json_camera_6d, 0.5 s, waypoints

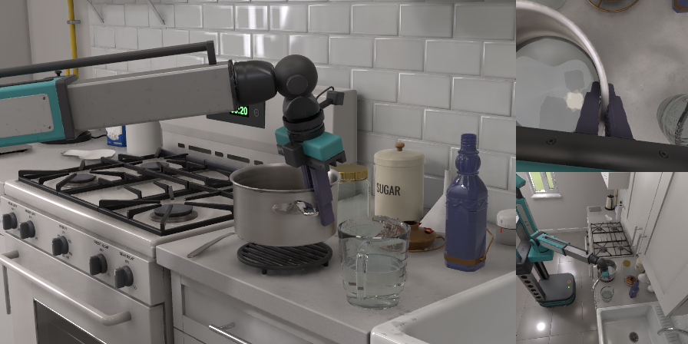R 117 78 1457, 21 87 45, 59 26 -77, 8. Camera 497, -2 -98 -22
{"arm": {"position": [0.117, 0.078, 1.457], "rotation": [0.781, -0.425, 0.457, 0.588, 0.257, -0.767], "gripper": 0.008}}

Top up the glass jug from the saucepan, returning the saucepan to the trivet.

{"arm": {"position": [0.116, 0.062, 1.449], "rotation": [0.795, -0.413, 0.444, 0.579, 0.299, -0.758], "gripper": 0.000}}
